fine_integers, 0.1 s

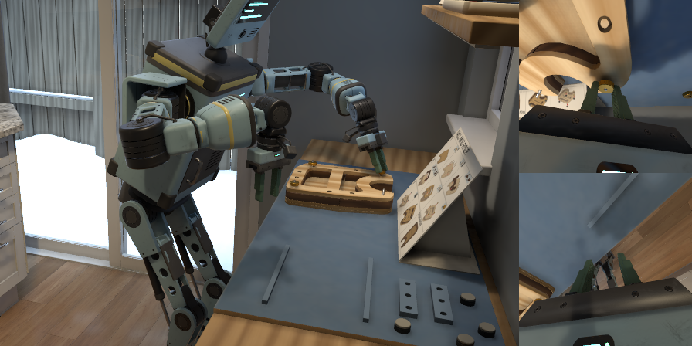R 406 -324 156, 0 0 -100, -37 -93 0, 44. L 594 245 90, 45 -17 -87, 35 94 -1, 25. Base. Camera 844 -1481 638, -35 88 -33, 92 39 5
40628,-32420,15564,-30813,5992,72,4369,59354,24470,8973,4654,26007,-1295,2501,0,0,0

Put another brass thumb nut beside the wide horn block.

40611,-32413,15576,-30814,5991,70,4369,59352,24473,8360,4668,26020,-1306,94,-2,-1,1
